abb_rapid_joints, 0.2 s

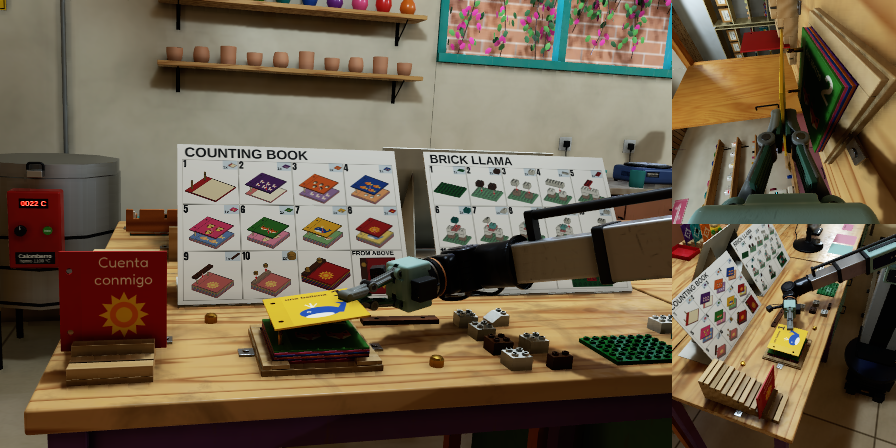R joints 56 73 112 111 88 -75 166, 630 -459 930, 93 35 -11, -12 0 -99, 2. Torso joints 666. Camera 870 413 1202, -23 -96 -17, -97 23 5
MoveAbsJ [55.6,72.8,112.0,110.5,87.8,-75.0,166.1], vmax, fine, tool0;
g_MoveTo 1.8;
Set_torso [666.4];

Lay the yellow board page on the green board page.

MoveAbsJ [55.5,72.4,112.5,111.0,87.7,-74.8,166.0], vmax, fine, tool0;
g_MoveTo 0.0;
